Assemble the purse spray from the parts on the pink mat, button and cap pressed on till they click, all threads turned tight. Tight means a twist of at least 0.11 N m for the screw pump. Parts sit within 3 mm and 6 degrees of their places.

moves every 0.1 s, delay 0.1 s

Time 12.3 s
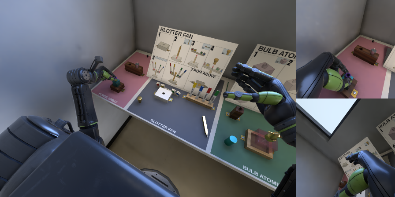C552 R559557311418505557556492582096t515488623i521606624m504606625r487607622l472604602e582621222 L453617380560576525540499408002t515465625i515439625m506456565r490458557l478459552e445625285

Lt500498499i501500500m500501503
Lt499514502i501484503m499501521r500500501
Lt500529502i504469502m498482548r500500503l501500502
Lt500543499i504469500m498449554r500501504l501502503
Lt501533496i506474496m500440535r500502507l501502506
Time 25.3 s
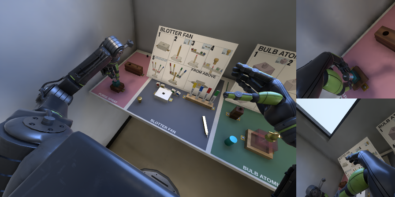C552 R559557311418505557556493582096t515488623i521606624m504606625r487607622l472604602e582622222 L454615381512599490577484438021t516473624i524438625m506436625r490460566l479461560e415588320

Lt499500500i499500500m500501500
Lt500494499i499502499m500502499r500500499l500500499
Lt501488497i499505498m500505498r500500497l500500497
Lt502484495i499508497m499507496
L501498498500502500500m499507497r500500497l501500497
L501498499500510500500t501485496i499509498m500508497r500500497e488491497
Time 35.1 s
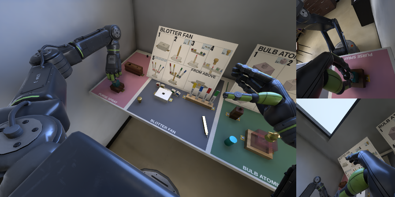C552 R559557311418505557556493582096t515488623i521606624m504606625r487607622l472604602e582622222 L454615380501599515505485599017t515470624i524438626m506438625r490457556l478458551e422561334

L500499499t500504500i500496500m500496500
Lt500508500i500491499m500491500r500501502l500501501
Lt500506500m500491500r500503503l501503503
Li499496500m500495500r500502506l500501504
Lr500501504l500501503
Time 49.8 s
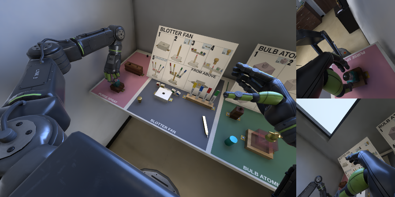C552 R559556311418505557556492582096t515488623i521606624m504606625r487607622l472604602e582621222 L454615380505599515530485594035t515478624i524428625m506427625r490459562l479461556e423557335

Lr500501503
hold
Ll501500501
L500499498500493500500
L501499498501483500500
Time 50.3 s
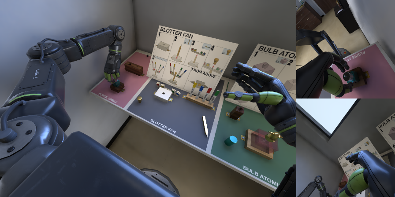C552 R559556311418505557556492582096t515488623i521606624m504606625r487607622l472604602e582621222 L454615380505599515529485594035t515478624i524429625m506428625r490460566l479461559e423557335

L501499499501469501500
L501499499501456501500
L502500498501449500500
L502499498502447500500e479498490
L502499498501446500500
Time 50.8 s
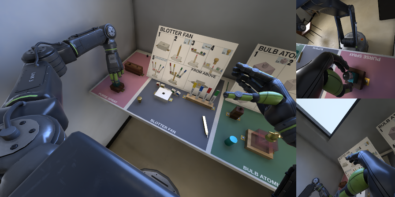C552 R559556311418505557556493582096t515488623i521606624m504606625r487607622l472604602e582621222 L454615380494599514460485590035t515478624i524429625m506428625r490460566l479461559e419559333

L502499499501446500500
L501500499501446500500
L501499499502447500500
L501499499502446500500
L501499500502446500500
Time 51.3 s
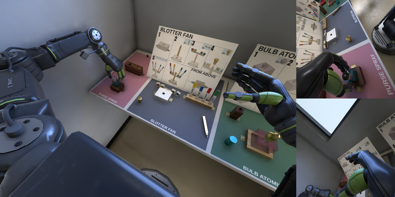C552 R559557311418505557556492582096t515488623i521606624m504606625r487607622l472604602e582622222 L454615380484599502403484516035t515478624i524429625m506428625r490460566l479461559e405557323

L501499500502448501500
L501499499501451501500
L501498500502453500500
L500498500502454500500
L499498500502454500500
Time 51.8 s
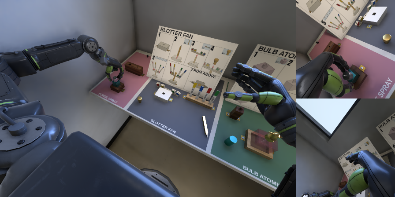C552 R559557311418505557556492582096t515488623i521606624m504606625r487607622l472604602e582622222 L454615381488599489429484432035t515478624i524429625m506428625r490460566l479461559e395554314

L499499499501454500500
L499498500501454500500
L500497500501451501500e508501511
L500497500502448501500
L500497500502453501500
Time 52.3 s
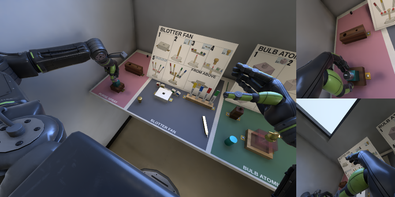C552 R559557311418505557556492582096t515488623i521606624m504606625r487607622l472604602e583622222 L454615381501599484506484401035t515478624i524429625m506428625r490460566l479461559e395554314

L500499499501464500500t500499500m500501500
L500499498500478500500t500495500i500503500m500504500
L500498498500491501500m500504500
L500498498500498501500t500496500i500503500m500505500
Lt500496500i500503500m500504500
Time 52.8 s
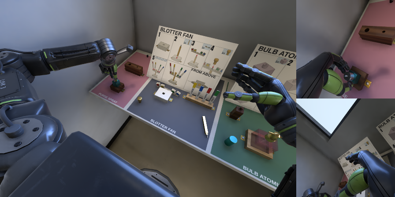C552 R559557311418505557556492582096t515488623i521606624m504606625r487607622l472604602e582621222 L454615381508599487549485414027t515474624i524431625m506432625r490460566l479461559e401556320

L500499499t500496500i500503500m500504500
Lt500496500i500503500m500505500
Lt500496500i500503500m500505500
Lt500501500i500503501m499500500
Li500503501m500499500
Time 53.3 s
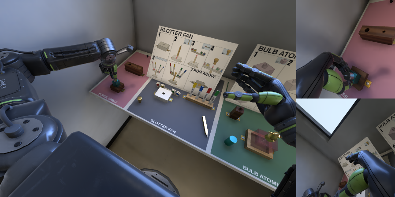C552 R559557311418505557556492582096t515488623i521606624m504606625r487607622l472604602e582622222 L454615381508599487549484414020t515471625i524435625m506438626r490460566l479461559e401556320

Li500505500
Lt501491498i500503499m500504499
Lt502482495i499506497m500508497r500500497l500500498
Lt502476493i498508497m499510496
Lt502479493r500500497l500500497
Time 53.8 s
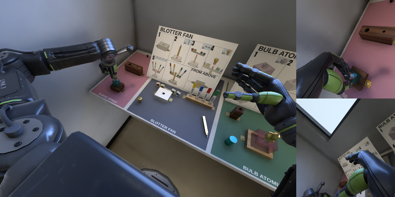C552 R559557311418505557556492582096t515488623i521606624m504606625r487607622l472604602e582622222 L454615381508599487549485414017t515470624i524437625m506438625r490460564l479460558e401556320

L501499498500507500500i498510497r500500497
L501499499499517500500t502481494m500509496r500500497l501499498
L501499499499531499500r500500497l501499498
L502500498498544499500
L502500497499550499500t501480493i498511496m500509496r500499497l500500498
